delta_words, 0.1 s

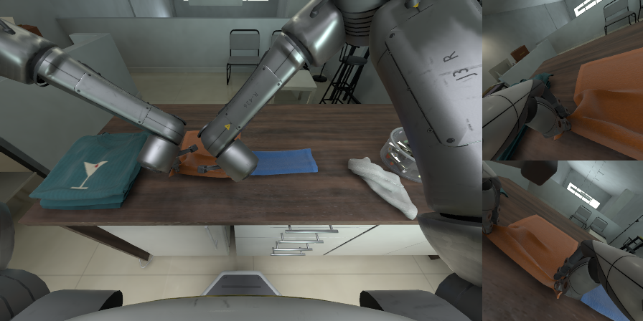R -44 471 363, -9 99 8, -3 -8 100, 0, tips 17 40 134, 25 55 136, 4 52 135, -11 51 131. L -251 480 386, 1 99 12, 61 9 -79, 0, tips 16 -38 135, 25 -54 136, 8 -55 138, -11 -51 131. Base. Head 0 49. Camera 1379, 0 75 66, 100 0 0

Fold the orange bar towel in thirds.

R down 14 near 14 tipaway 0t506542478i493475487m502488493r500500500 L left 1 down 8 near 9 tipaway 0t506454476i493525487m497516491r500500500 B500500500 E500500
